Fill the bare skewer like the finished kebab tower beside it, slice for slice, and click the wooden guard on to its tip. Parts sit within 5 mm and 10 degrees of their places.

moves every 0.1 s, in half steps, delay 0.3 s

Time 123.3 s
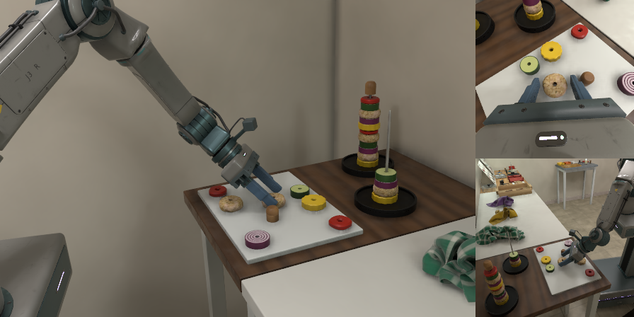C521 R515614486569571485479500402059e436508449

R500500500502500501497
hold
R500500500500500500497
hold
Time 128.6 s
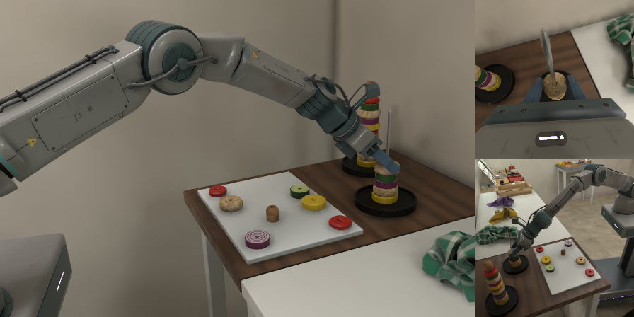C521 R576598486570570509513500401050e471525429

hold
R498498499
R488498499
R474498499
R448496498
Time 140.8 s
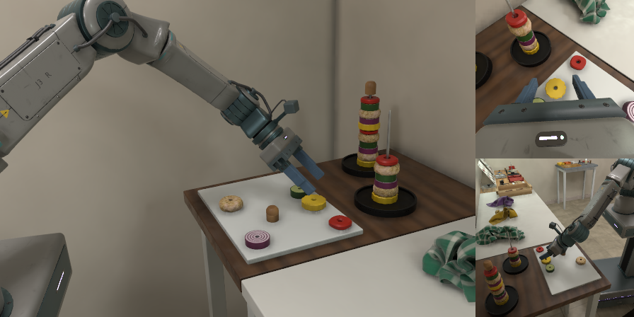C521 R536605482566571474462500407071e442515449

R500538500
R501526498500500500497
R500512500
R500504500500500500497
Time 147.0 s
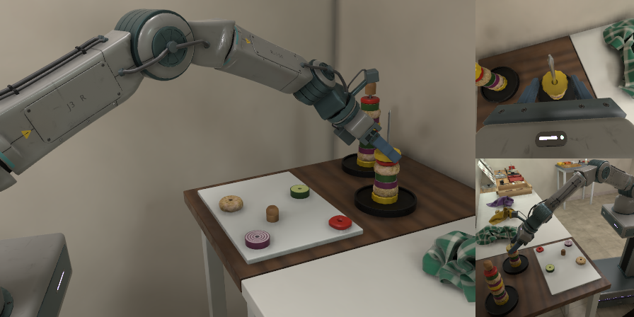C521 R574591486570571509513500401065e466517430

R402510455499508502500e413438528
R403512451499520502500
R408514450499530502500
R415514451500536500500
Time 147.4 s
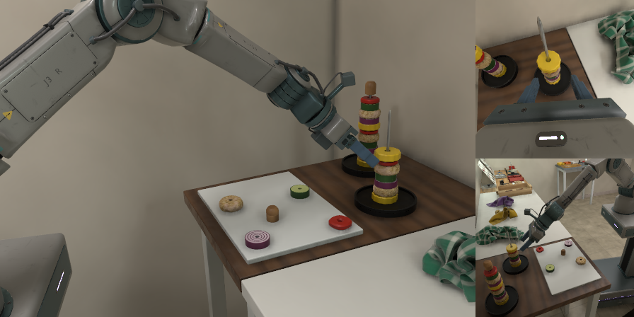C521 R558591479570570509513500401065e451503434

R420514450500538500500
R423516453498538499500
R425518454497538501500
R424520455499538502500
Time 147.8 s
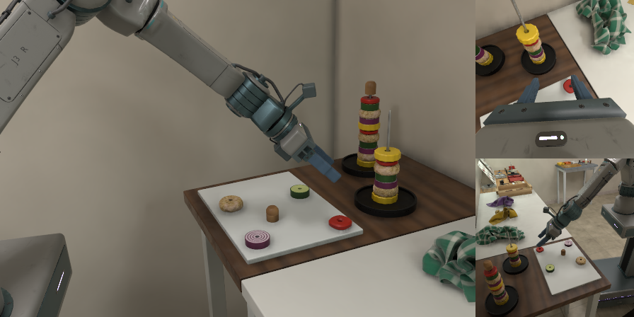C521 R539594469571571495492501400065e434498441

R423522453500538500500
R420524450498538499500
R422526451497532501500e459502518
R428528456499522502500
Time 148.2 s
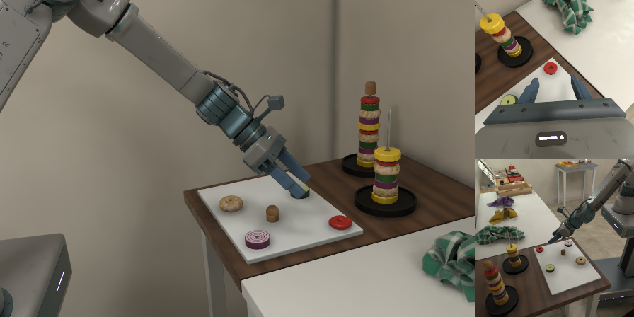C521 R523598459566571476466501406065e424497445

R444524464500514500500
R463518477
R480510486
hold
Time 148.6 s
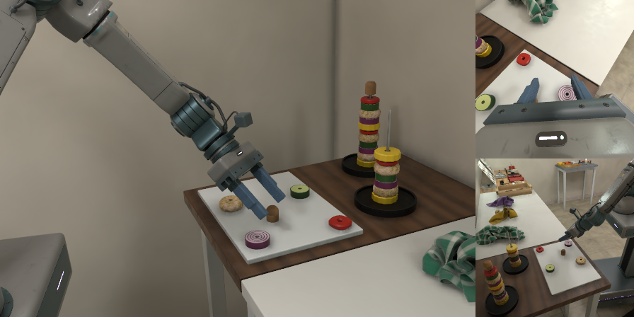C521 R508603450560571463448500415065e416497448

hold
hold
R500510500499500502497
R500520500499500502496
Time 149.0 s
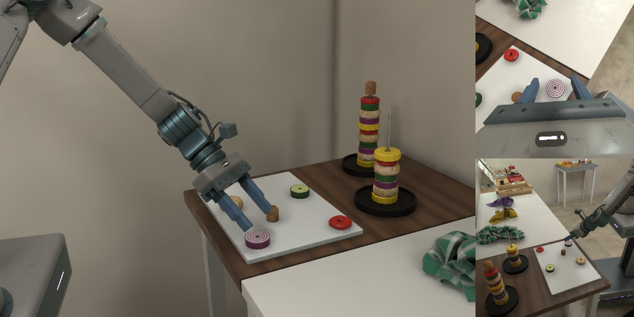C521 R504605447560571462447500415065e414497448

R502536501500500500500
R501544503500500500497
R499538502
R500526500500500500497
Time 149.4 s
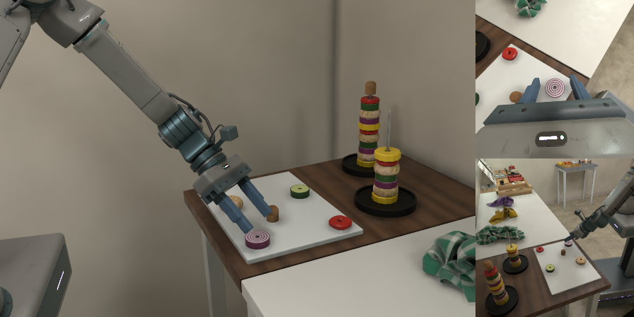C521 R504608447560571462447500415061e415500451

R501512498
R500504500500500500497
hold
R500500500502500501497
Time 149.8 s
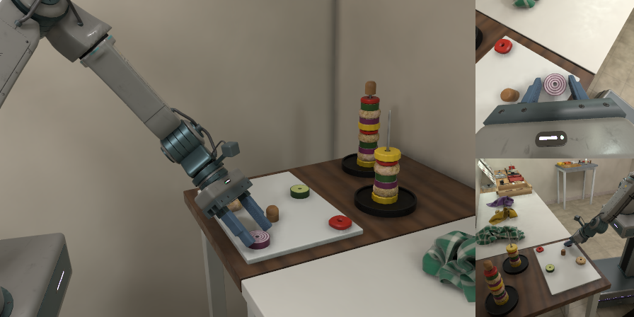C521 R504615447560571462446499416055e416505454

hold
R501500498500500500497
hold
R500498500
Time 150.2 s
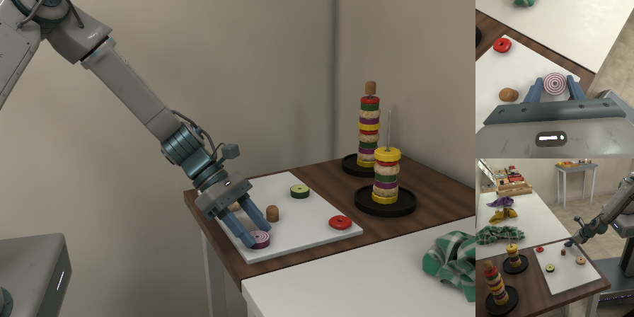C521 R504615448559571462446500416049e416505454

R500488500
R503474502
R513452509
R524434519500498500500
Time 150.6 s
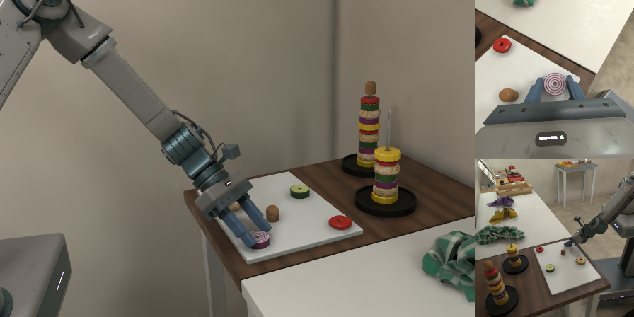C521 R504615448559571462446500416047e416504453

R538424529500492500500
R552420541500486500500
R562422547500478500500
R565426550501470498500e519476469
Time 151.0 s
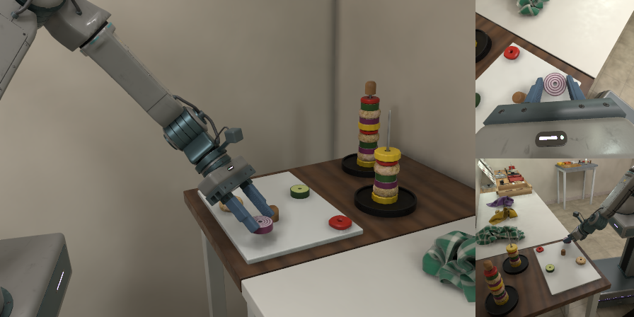C521 R507604450560571463448500415047e418497447

R567432551501464498500e520480470
R569436552500462500500e530482467
R573442550500462500500
R575444549500462500500
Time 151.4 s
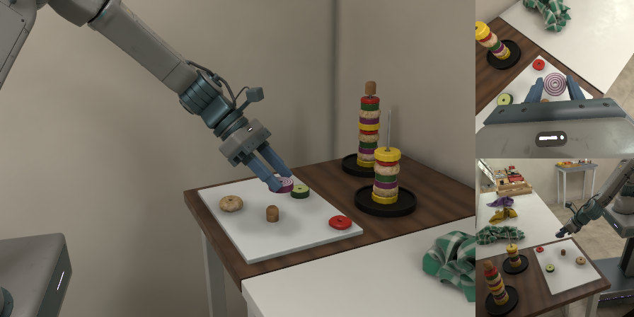C521 R520588460566571474463500407047e423491440

R577446550500464500500
R582448551502464501500
R584452550503468499500
R587456547501472498500
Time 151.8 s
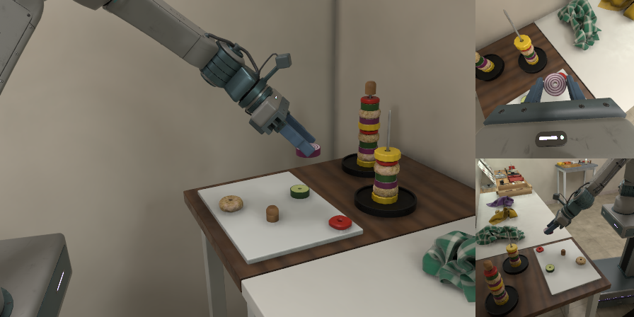C521 R535576471570571492490499401047e433489432

R582464539500482500500
R575472529500492500500
R555484518
R534492511501498498500
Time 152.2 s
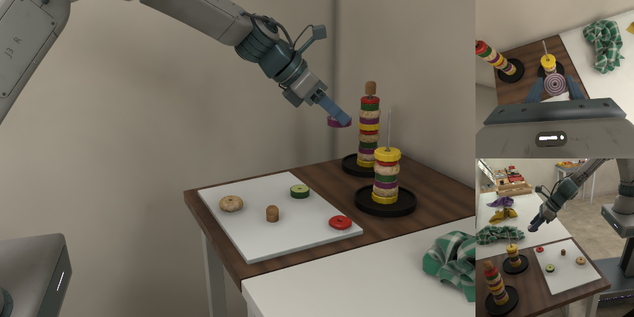C521 R553566481570571507511499401047e448494426

R515496503
R506498499
hold
hold
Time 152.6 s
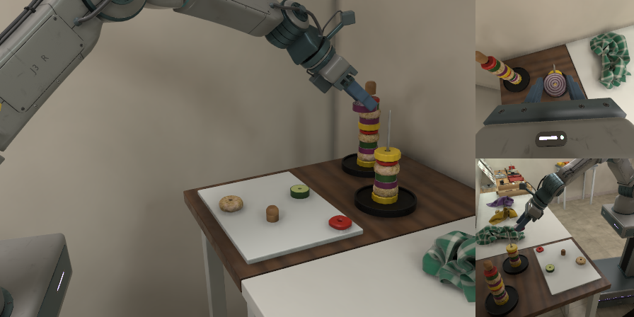C521 R563562484570571509513500401047e455500426

R511500502
R524500504
R540502505
R550502505
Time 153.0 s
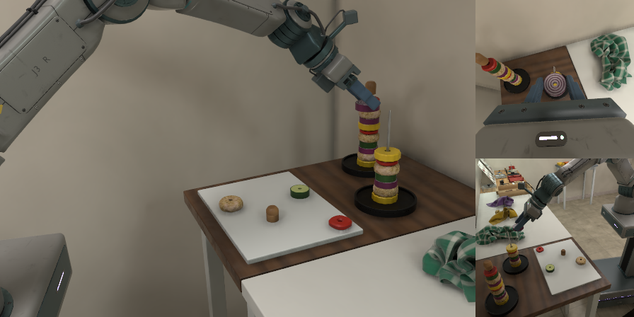C521 R564562485570571509513500401047e455500426

R545502504
R534504504
R518504502
R509508501
